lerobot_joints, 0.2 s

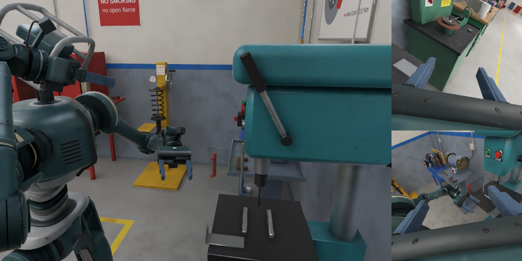R joints 92 45 -11 133 -73 87 41, 260 -111 1444, 48 81 -32, 86 -51 -1, 110. L joints 28 44 -31 128 -100 48 -13, 414 42 1121, 33 -89 -32, -92 -38 10, 76. Torso joints 484. Camera 619 -720 1535, -17 93 -32, 98 18 -1
{"right_j1.pos": 92.1, "right_j2.pos": 45.2, "right_j3.pos": -10.9, "right_j4.pos": 133.0, "right_j5.pos": -73.1, "right_j6.pos": 87.1, "right_j7.pos": 41.1, "right_grip.pos": 100, "left_j1.pos": 27.5, "left_j2.pos": 43.8, "left_j3.pos": -31.2, "left_j4.pos": 127.8, "left_j5.pos": -100.5, "left_j6.pos": 48.5, "left_j7.pos": -13.0, "left_grip.pos": 70, "t1.pos": 483.6}

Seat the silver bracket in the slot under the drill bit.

{"right_j1.pos": 92.1, "right_j2.pos": 45.2, "right_j3.pos": -10.9, "right_j4.pos": 133.0, "right_j5.pos": -73.1, "right_j6.pos": 87.1, "right_j7.pos": 41.0, "right_grip.pos": 100, "left_j1.pos": 27.7, "left_j2.pos": 39.7, "left_j3.pos": -37.3, "left_j4.pos": 123.0, "left_j5.pos": -111.5, "left_j6.pos": 48.8, "left_j7.pos": -12.4, "left_grip.pos": 67, "t1.pos": 483.6}
